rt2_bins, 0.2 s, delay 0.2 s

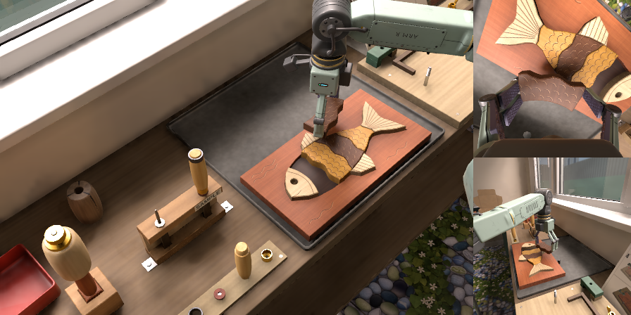R 684 94 84, 0 0 -100, -84 54 -1, 105. Base. Camera -25 446 876, 63 -14 -76, -29 -95 -7

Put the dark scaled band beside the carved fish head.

0 109 139 127 128 129 182 45 128 128 128
